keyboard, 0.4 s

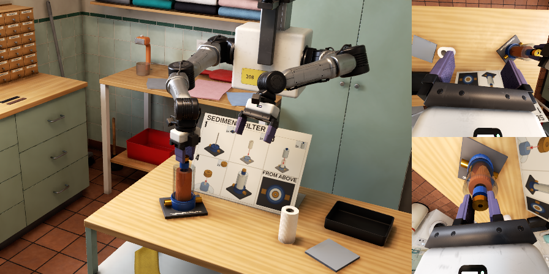R -38 709 1530, 0 100 0, 71 0 71, 29. L 177 579 1440, -29 87 -40, -81 0 58, 94. Base. Camera 911, 2 38 92, 100 -5 0

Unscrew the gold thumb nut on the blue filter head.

R> q48 x12
